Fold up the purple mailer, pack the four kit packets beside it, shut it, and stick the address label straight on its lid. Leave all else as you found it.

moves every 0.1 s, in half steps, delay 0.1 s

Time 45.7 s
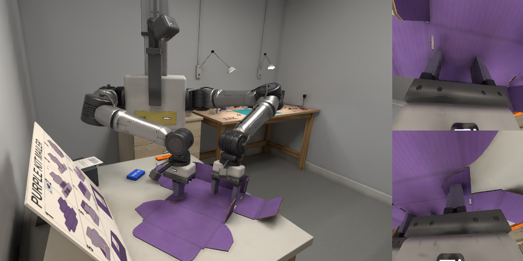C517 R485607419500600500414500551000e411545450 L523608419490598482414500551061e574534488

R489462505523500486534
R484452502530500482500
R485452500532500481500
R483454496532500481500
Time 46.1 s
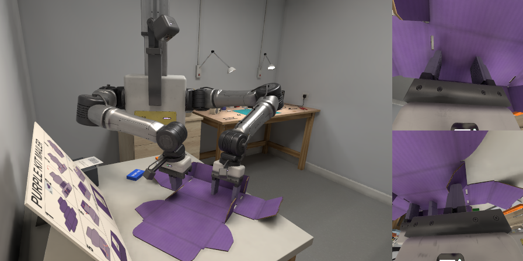C517 R483598419512597520414500551001e406546449 L523608419490598482414500551061e574534488

R480458493530500482500
R472470489530500482500
R467484486531500484500
R463500485533500483500
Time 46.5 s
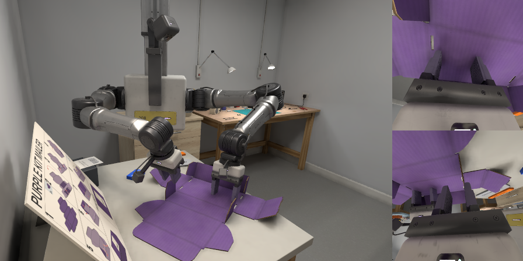C517 R478591416524588541414500551034e402549448 L523608419490598482414500551061e574534488

R466512488532500481500
R479524499530500482500
R492530510529500484500
R501522512518500491500
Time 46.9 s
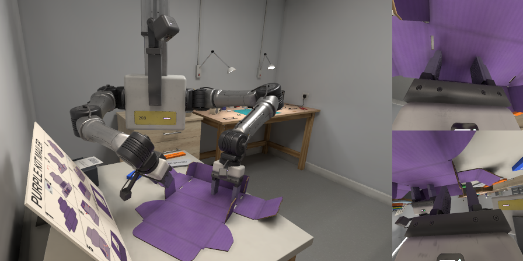C517 R474594415534575557414500551034e402555448 L523608419490598482414500551061e574534488

R500510506507500496500
hold
hold
hold
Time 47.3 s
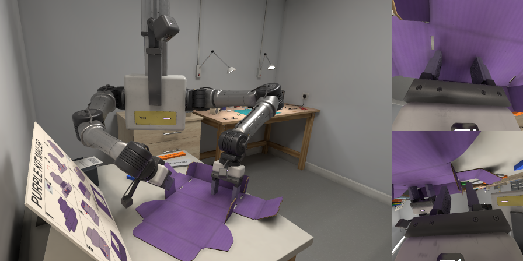C517 R474596415536570561414500551034e403559449 L523608419490598482414500551061e574534488

hold
R497502503
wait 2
R508522516500498500500
R520540530500496500500
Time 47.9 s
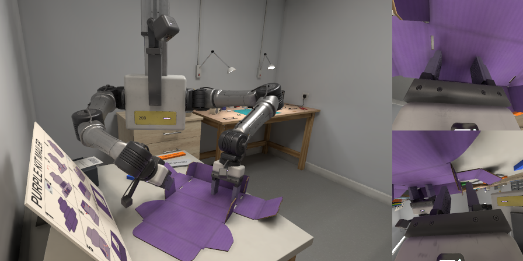C517 R475597416536571561414500551034e403560449 L523608419490598482414500551061e574534488

R523544533
R517534527
R508520516
hold
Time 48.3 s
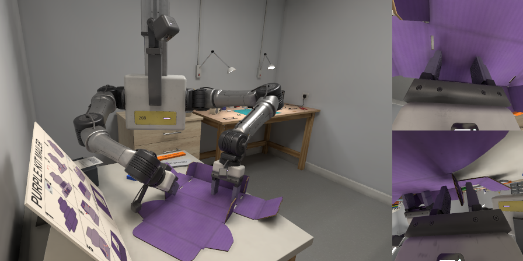C517 R479604421535571562413500550034e403564449 L523608419490598482414500551061e573534488

hold
R497500503500500500466
hold
hold
hold
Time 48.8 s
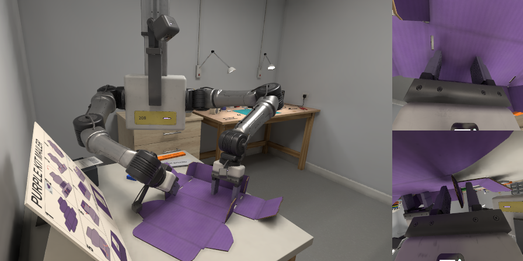C517 R479604422535571561413500550034e403564449 L523608419490598482414500551061e574534488

hold
hold
hold
hold
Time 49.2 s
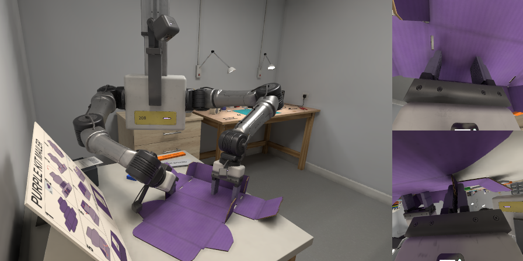C517 R479604422536571561413501550003e403564449 L523608419490598482414500551061e573534488

R497502503499500502500
R500498506488500509500
R502494510475500517500
R503492514468500519500
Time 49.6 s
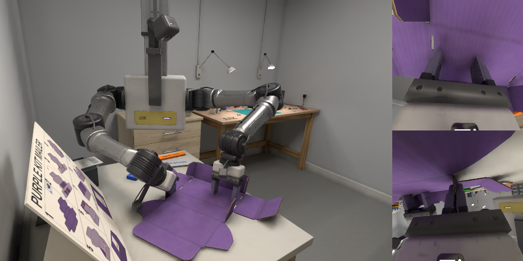C517 R479603422533576557413500550002e401561449 L523608419490598482414500551061e574534488

R504492515468498519500e486452495
R506492517468498519500
R507494519468498519500
R507494519468498519500
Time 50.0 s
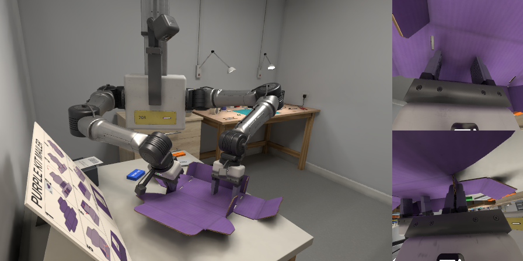C517 R480602424523590538414500550002e400554448 L523608419490598482414500551061e573533488

R509496520470498518500
R510498522470498518500
R510500522468498519500
R512502524470498520500
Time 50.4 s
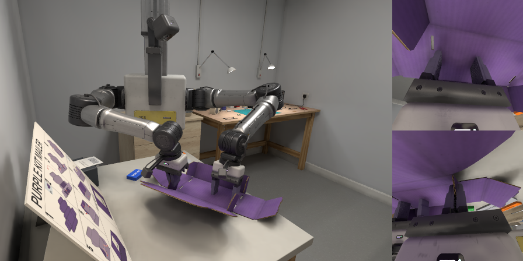C517 R482601427508599512414501551002e402542448 L523608419490598483414500552061e574533488

R512506524470498520500
R513508526470496518500
R513514528472496518500
R517524535477498514500
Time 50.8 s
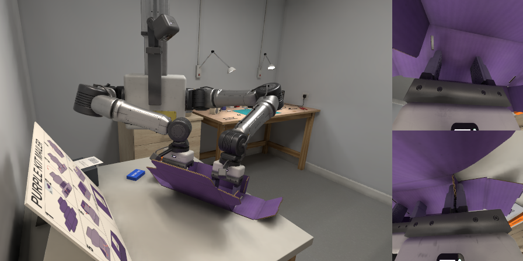C517 R483601429495599489414501551002e407536450 L523608419490598483414500552061e574533488

R521534540482498511500
R520536538495496505500
R517534533506496499500
hold
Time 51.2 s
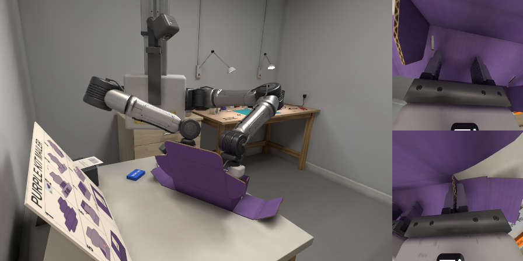C517 R485602432483594471414500551003e415532453 L523608419490598483414500552061e574533488

hold
hold
R514538529511500495500
R520550538511502495500
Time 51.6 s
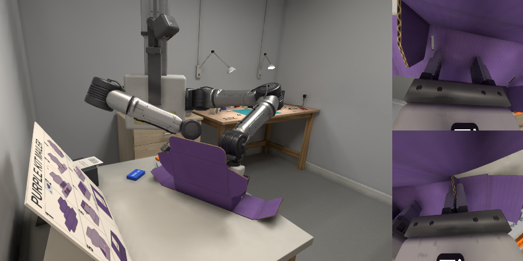C517 R485603432483594470414500551002e416532453 L523608419490598483414500552061e574533488

R518550539
hold
hold
R503526514511500493500
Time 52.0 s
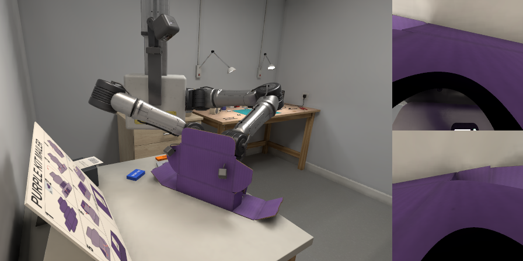C517 R487606436482594471415500552003e419534453 L523608419490598483414500551062e573533488

hold
hold
L499506504
L499484504498498500478
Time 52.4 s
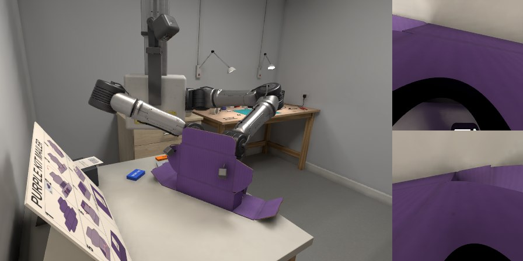C517 R488606436483594472415500553002e419534453 L523608419490598483414500551062e573533488

L505452505497500503500
L516424506495500503500
L526416506493500504500
L532422504493502504500
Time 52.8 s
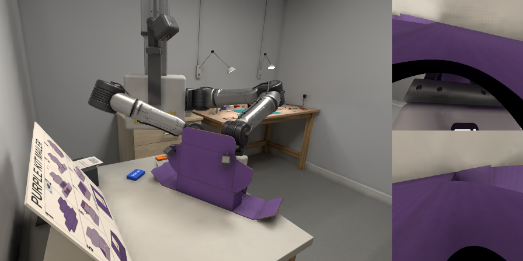C517 R488606436483594472415500552002e419534453 L526595419488597479414500551043e577529494

L547446492495502503500
L562476484495502503500e517500525
L559510489495502503500
L545530499495502503500
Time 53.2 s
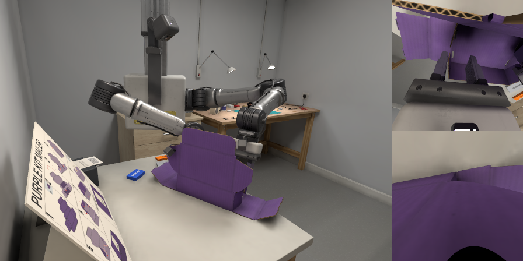C517 R488606436483594472415500552002e418534453 L537588416485596475415500553040e581529499

L526528504
hold
hold
hold
hold
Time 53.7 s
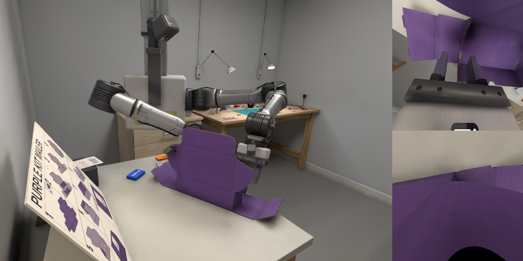C517 R488606436483594472415500552002e418534453 L540591416484595473415500553040e583532501

hold
L498504507
hold
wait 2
L497538513500498500496
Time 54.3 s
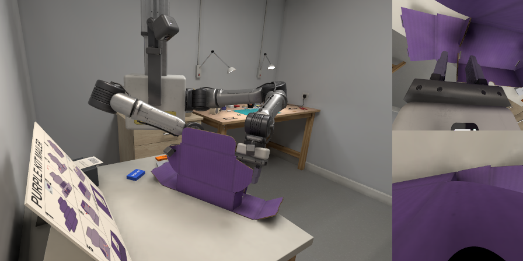C517 R488606436483594472415500552002e418534453 L540591416484595473415500553040e583532501

L495572522
L493580522e500524494
L493560512
L496540507502500500493
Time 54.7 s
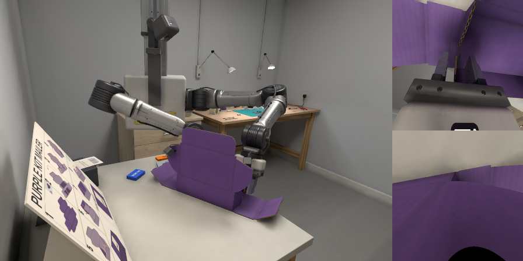C517 R488606436483594472415501553002e418534453 L539605419484595473415500552036e583536500

L499528504
L498516500
L495516497
L490516492
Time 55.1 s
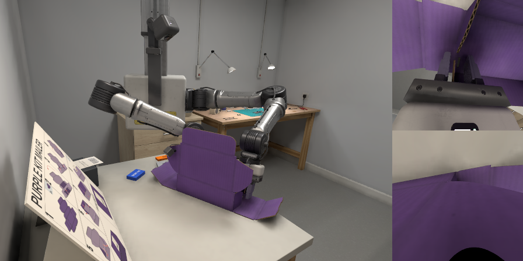C517 R488606436483594472415500553002e418534453 L538607417485595474415501552030e582537498

L486518487
L483518484
L483518484499500502500
L487518489
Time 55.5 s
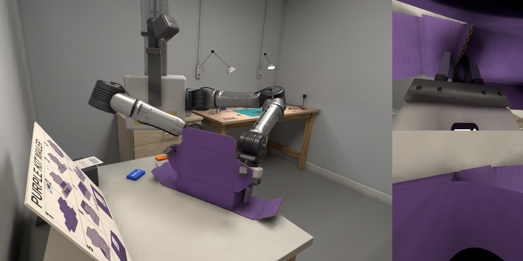C517 R488606436483594472415500553002e418535453 L535608413485595474415500552030e579537494

L493516496
L493516498
hold
hold
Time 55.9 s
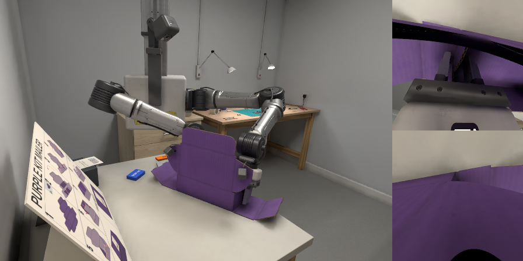C517 R488606436483595472415500552002e418535453 L535608412484595474415500552030e578538493

hold
L495514503
L493514506500500502470
hold
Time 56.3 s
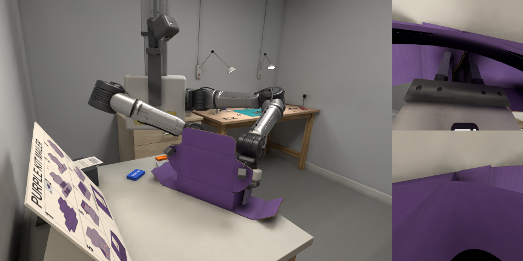C517 R488606436483595472415500553002e418535453 L535608412484595474415500552030e578538493

hold
hold
hold
hold
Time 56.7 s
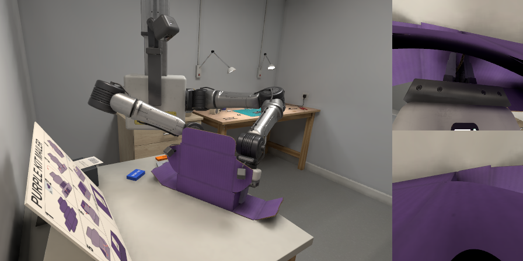C517 R488606436483595472415500552002e418535453 L534608412484595474415500552003e578538492

hold
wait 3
R501526512507498496524
hold
hold
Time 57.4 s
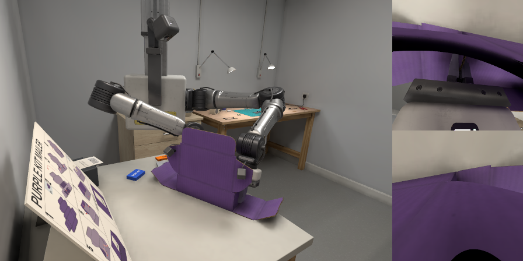C517 R488606436483595472415500552002e418535453 L534608412484595474415500552002e578538492

hold
R501508506
hold
R501488512
